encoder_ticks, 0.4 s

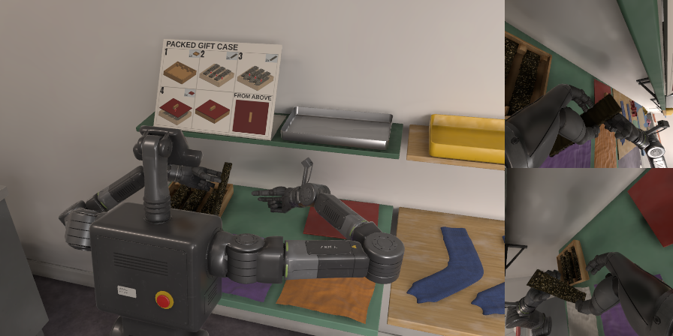R joints 90 74 -79 122 114 -34 90, 470 -130 930, -9 99 -10, 76 0 -64, 63, tips 15 7 124, 24 86 125, 7 86 125, -10 40 66, -21 39 60. L joints 63 43 -42 120 77 -51 108, 489 7 956, -15 -98 -10, -87 8 49, 36, tips 15 -20 124, 23 -71 125, 6 -71 125, -10 -43 56, -22 -42 51. Torso joints 152. Base. Camera -766 -547 1788, 82 29 -50, 31 -95 -5
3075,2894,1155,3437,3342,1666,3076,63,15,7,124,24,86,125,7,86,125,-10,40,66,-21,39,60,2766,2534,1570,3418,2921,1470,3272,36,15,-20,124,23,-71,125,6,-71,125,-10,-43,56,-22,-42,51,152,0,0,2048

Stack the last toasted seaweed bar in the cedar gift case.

3075,2894,1154,3437,3342,1666,3077,63,15,7,124,24,86,126,7,86,125,-10,40,66,-21,39,59,2748,2527,1583,3453,2829,1449,3478,21,16,-29,123,23,-67,124,6,-68,124,-10,-43,56,-22,-42,51,152,0,0,2048
